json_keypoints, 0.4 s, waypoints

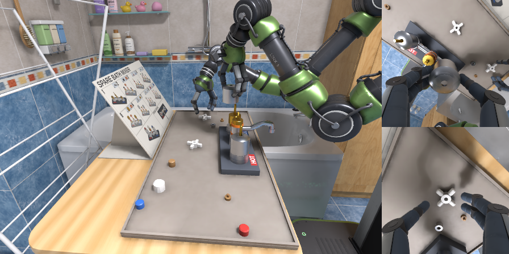R 653 -269 60, 0 1 -100, -74 -67 0, 60, tips 0 -39 146, 12 38 146, -12 37 146. L 554 -53 210, 1 0 -100, 54 -84 0, 47, tips 0 32 145, 12 -32 147, -12 -32 147. Base. Camera 606 650 406, 11 -90 -43, -99 -11 -3
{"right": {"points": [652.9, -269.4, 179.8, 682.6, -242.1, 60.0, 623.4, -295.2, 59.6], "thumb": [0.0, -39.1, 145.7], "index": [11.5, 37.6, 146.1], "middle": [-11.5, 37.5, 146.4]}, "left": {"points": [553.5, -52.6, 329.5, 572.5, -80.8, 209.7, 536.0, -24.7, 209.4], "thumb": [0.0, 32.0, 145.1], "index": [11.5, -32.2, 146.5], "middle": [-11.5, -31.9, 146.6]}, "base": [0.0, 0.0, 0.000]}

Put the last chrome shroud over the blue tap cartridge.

{"right": {"thumb": [0.0, -39.0, 145.7], "index": [11.5, 37.9, 146.1], "middle": [-11.5, 37.8, 146.4]}, "left": {"points": [517.1, -104.4, 342.1, 529.1, -128.3, 222.2, 505.0, -82.0, 221.9], "thumb": [0.0, 21.8, 143.3], "index": [11.5, -24.4, 145.3], "middle": [-11.5, -23.1, 144.7]}}
